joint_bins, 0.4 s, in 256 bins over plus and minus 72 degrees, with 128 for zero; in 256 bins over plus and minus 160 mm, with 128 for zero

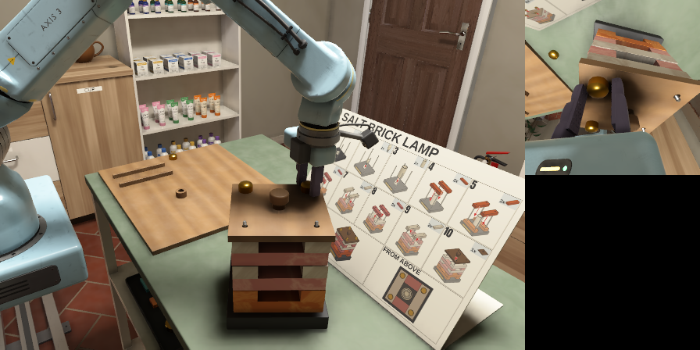R joints 15 42 -26 90 5 62 123, 538 -290 207, 0 0 -100, -14 -99 0, 34. Torso joints 575. Base. Camera 119 -741 544, 51 73 -46, 83 -56 2

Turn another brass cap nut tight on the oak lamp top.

142 127 154 124 107 126 60 119 129 128 128 128
